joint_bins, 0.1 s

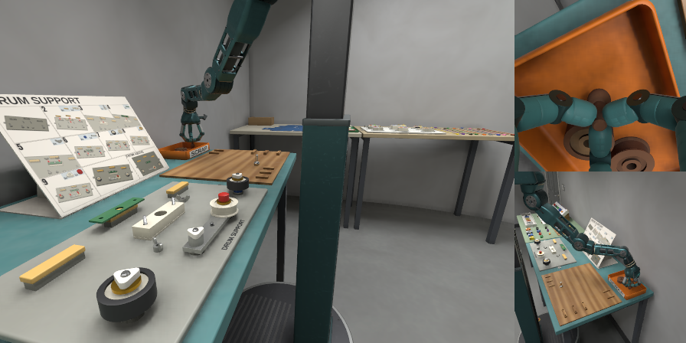R joints 31 40 50 -14 -52 -157, 556 -316 38, -1 1 -100, -65 76 1, 6, tips 0 -12 135, 10 6 135, -9 5 135. Torso joints 774. Base. Camera -168 720 234, 33 -90 -28, -94 -34 -1

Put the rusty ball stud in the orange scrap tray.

128 129 124 127 132 129 0 128 128 128 128 128 128 128 128 128 128 128 128 128
